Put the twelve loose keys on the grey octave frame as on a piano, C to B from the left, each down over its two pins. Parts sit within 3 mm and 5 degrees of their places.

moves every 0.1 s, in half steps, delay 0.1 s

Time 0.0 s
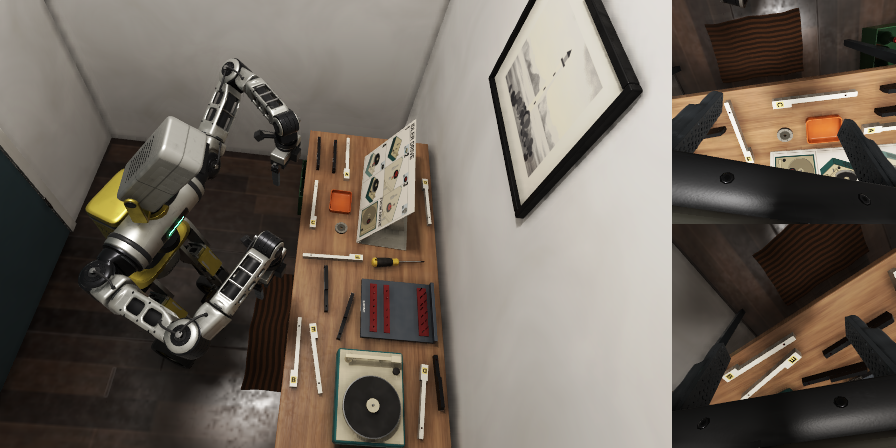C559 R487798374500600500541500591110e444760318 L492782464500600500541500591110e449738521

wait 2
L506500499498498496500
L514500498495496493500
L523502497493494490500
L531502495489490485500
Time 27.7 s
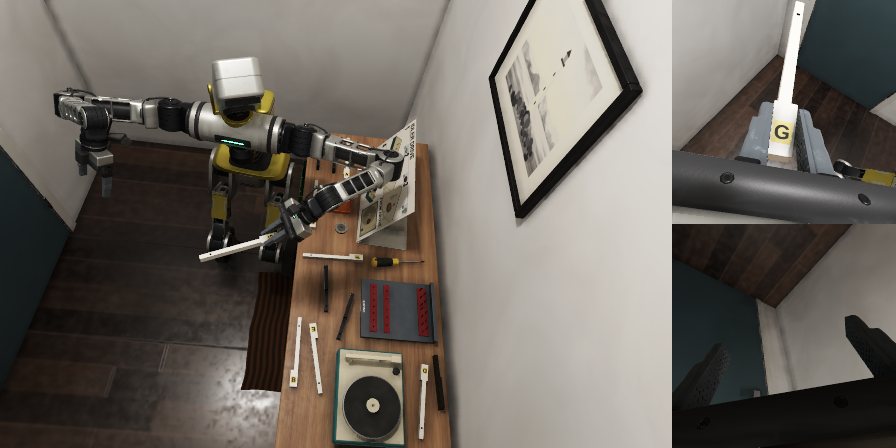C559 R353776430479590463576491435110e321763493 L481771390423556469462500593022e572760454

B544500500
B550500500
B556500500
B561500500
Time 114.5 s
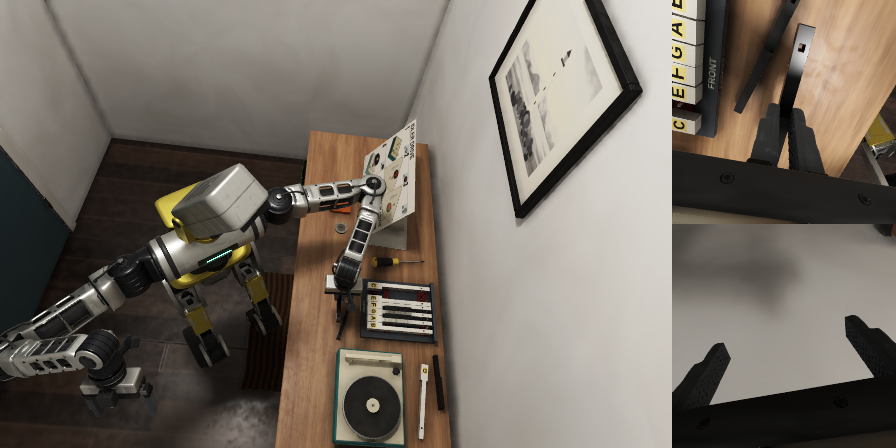C559 R407776281507591458600491497110e339763314 L540828368500600500400500507010e564773432

B500500424
B500500427
B500500432
B500500438
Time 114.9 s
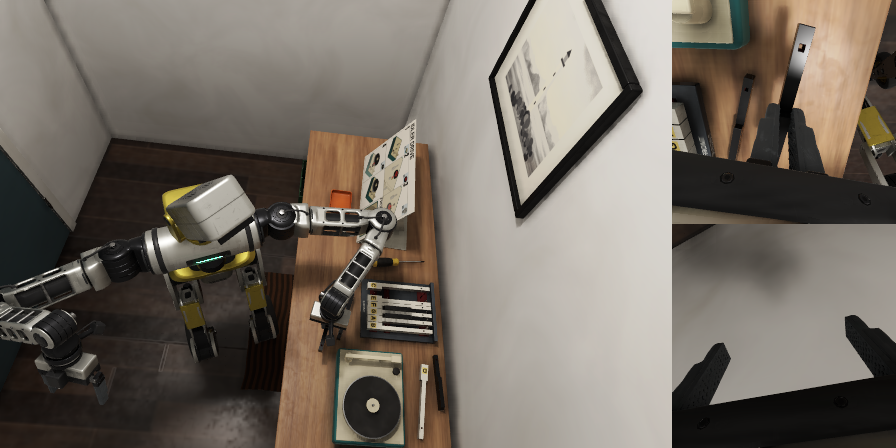C559 R377776292496591458596491472110e322763338 L527828342501600500405500532010e567773403

B500500445
B500500452
L503500501 B500500461
R502500499 B500500471
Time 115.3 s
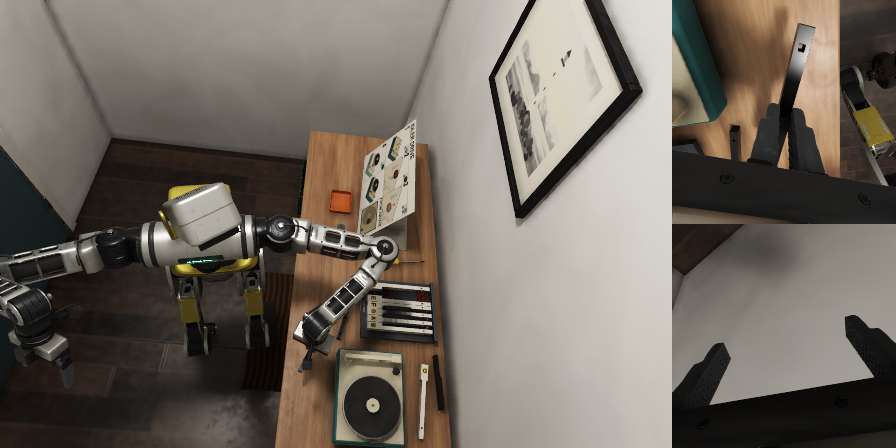C559 R362776301490591459591491459110e313763356 L518828330501600500411501545010e566773383

B500500482
R501500497 L501500502
B507500509
R502500499 L500500500501500502500 B518500527
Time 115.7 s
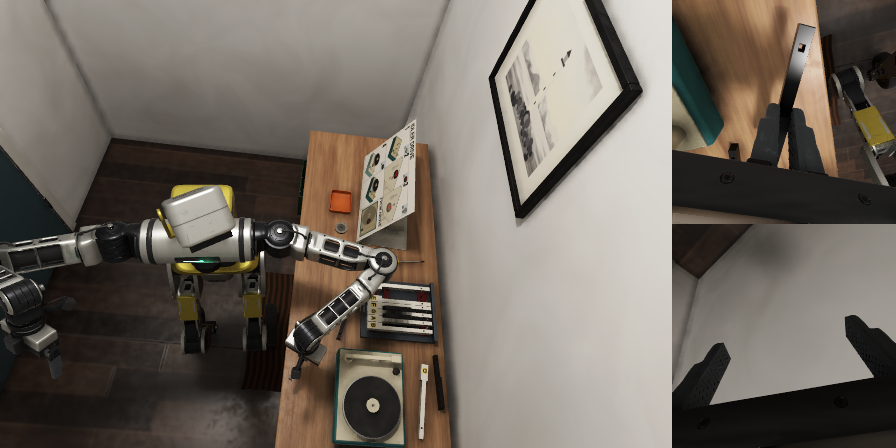C559 R358776304488591459589491455110e312763358 L515828327501600500413501549010e565773379

L503502497 B528501542
R504502494 B532502547
L503500501500498500500 B528501540
B516500524
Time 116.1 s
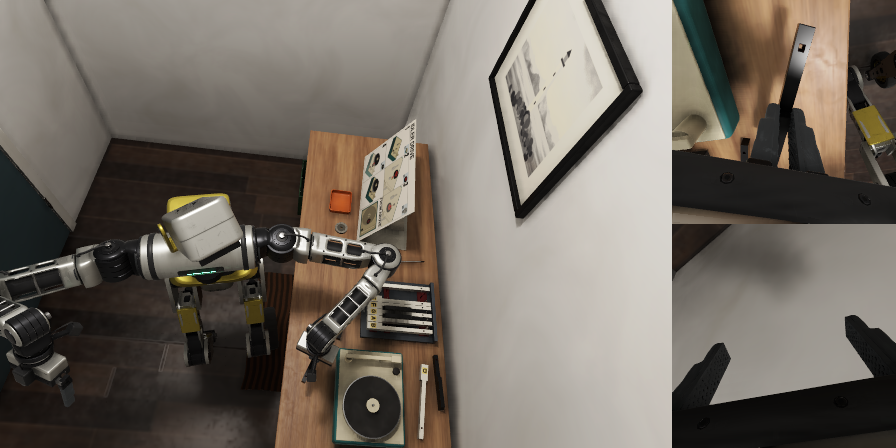C559 R375776280494591458594492468110e321763329 L528828325499600500407499536010e569773384

L496498502
R494498507
hold
hold
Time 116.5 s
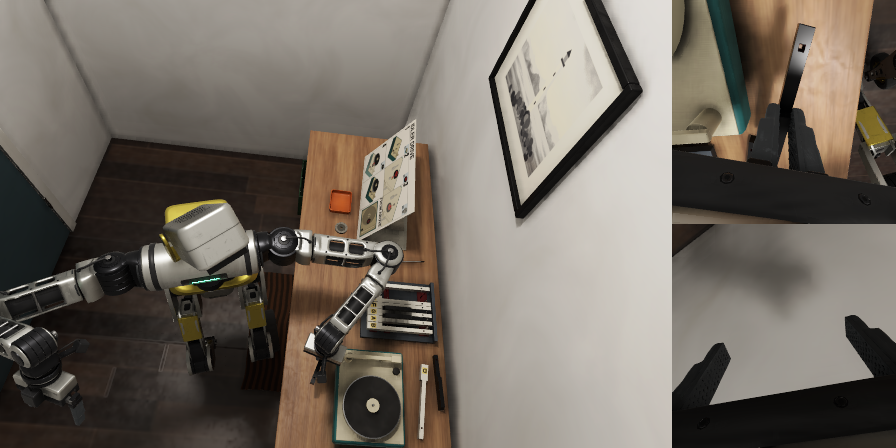C559 R376776279494591458595491469110e322763327 L528828326500600500406500535010e569773385

hold
L500500500
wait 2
L511488506500498500500
L523474514500492500500
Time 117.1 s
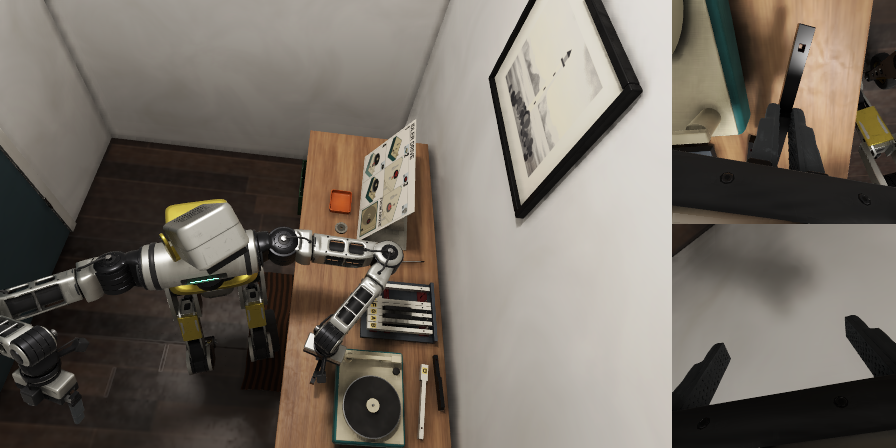C559 R376776279494591458595491469110e322763327 L529827326500600500406500534010e570773386

L536462522500480500500
L547456528500466500500
L559456531500450500500
L567464534502440499500
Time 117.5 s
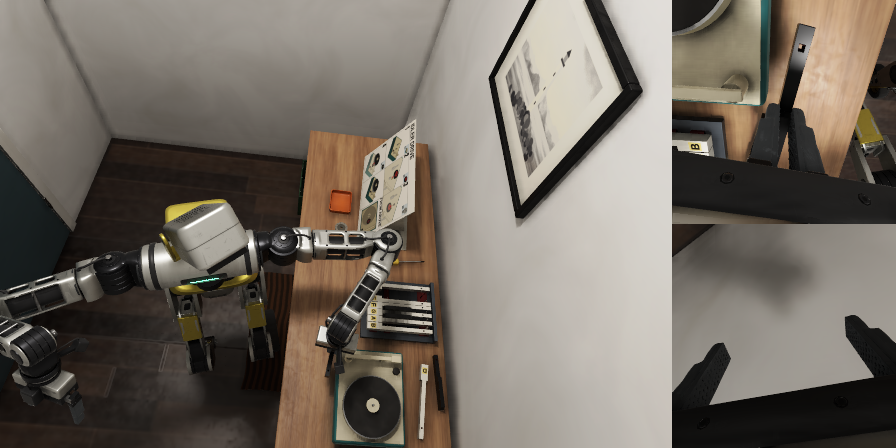C559 R376776279495591458595491469110e322763327 L539818332500600500400500509010e569771397

L575478537503436501500
L581490537503436501500
L587502539502440499500
L589510540501442497500
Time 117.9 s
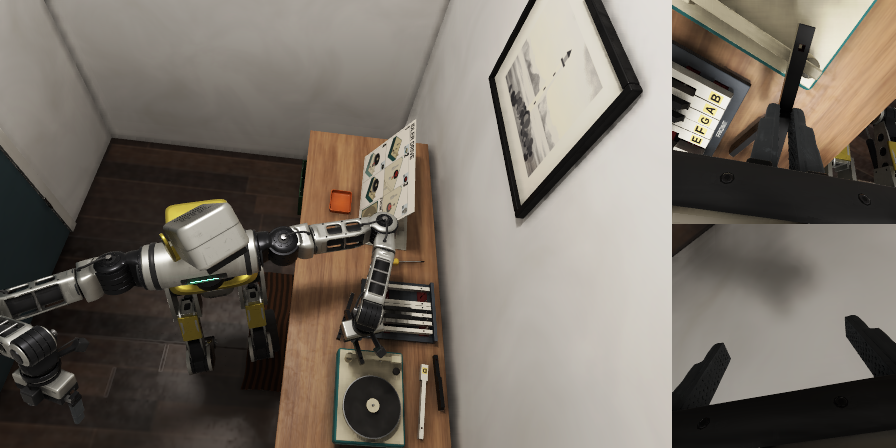C559 R376776279495591458595491469110e322763327 L557816340499600501408499462010e566771411

L589512540500442500500
L589514540500440500500e488504538
L588514538501440497500e490504526
L587514534501440497500e493502518
